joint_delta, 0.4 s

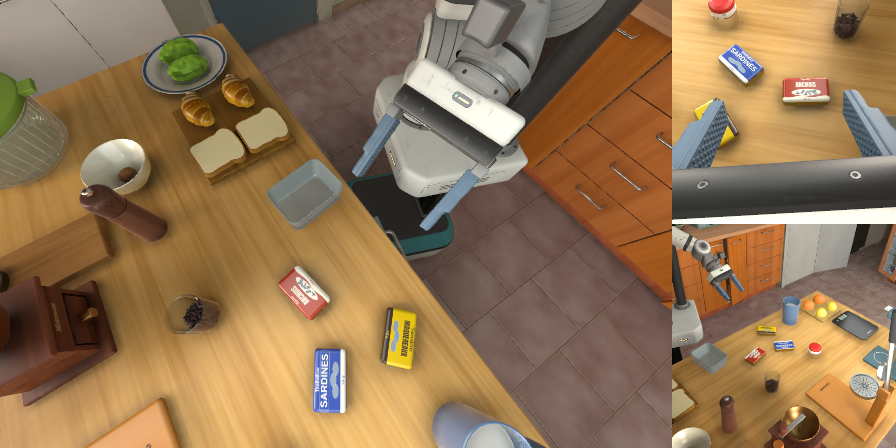R joints -70 -14 133 -61 31 -102, 298 360 279, 64 43 -64, 59 -81 4, 88. Torso joints 482. Camera 391 493 551, -6 -37 -93, -98 20 -1

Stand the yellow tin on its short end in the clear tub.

R499583434638332262500
